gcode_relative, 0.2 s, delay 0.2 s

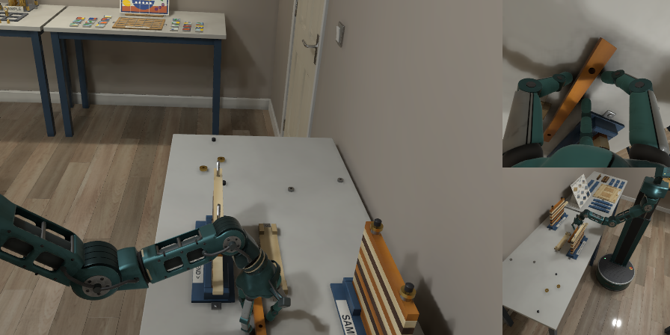R 212 -563 18, 0 0 -100, -4 100 0, 53, tips 0 -34 152, 31 18 153, -30 17 152. Base. Camera -572 -462 864, 86 -8 -50, -5 -100 6

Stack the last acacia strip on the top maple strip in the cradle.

G91 G1 X3.1 Y0.6 Z18.8 A0.5 B-0.1 C0.0 S50.8
